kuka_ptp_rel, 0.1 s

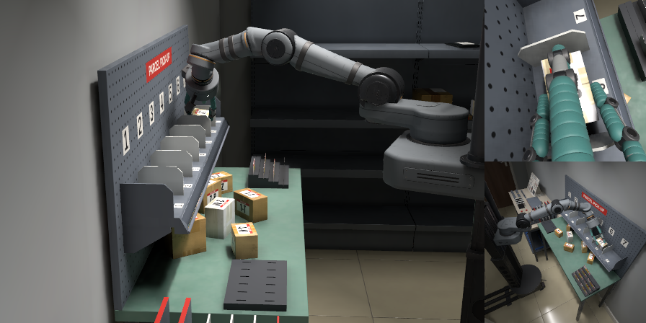R joints 10 -14 63 45 -70 68 51, 830 -182 270, 38 -64 -67, -73 -66 20, 64. Torso joints 828. Camera -175 1602 706, 42 -86 -29, -90 -43 -1

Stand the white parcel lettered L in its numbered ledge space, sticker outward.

PTP_REL {A1 0.07, A2 -0.10, A3 -0.11, A4 0.19, A5 -0.04, A6 -0.04, A7 0.12}
GRIP(58.3)
